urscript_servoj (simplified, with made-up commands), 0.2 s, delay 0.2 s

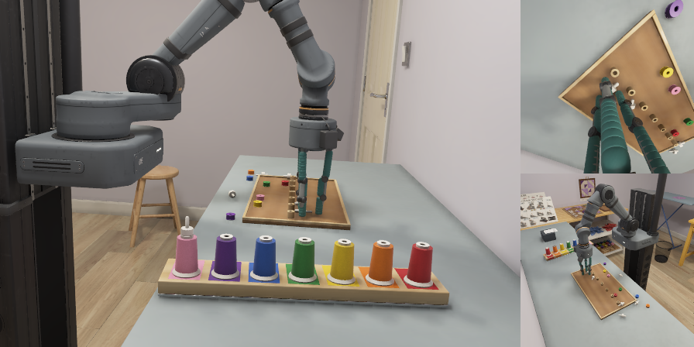R joints -56 56 34 115 -10 35 81, 490 130 26, 1 -1 -100, -100 -2 -1, 34. Torso joints 710. Base. Camera 431 -924 335, -5 97 -22, 100 6 5
servoj([-0.9815, 0.9782, 0.6002, 2.0066, -0.1694, 0.6123, 1.4100])
rq_move(186)
set_torso([0.710])
set_base([0.000, 0.000, 0.0000])

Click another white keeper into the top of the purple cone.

servoj([-0.9855, 0.9844, 0.6100, 2.0138, -0.1625, 0.5897, 1.4135])
rq_move(254)
set_base([0.000, 0.000, -0.0001])
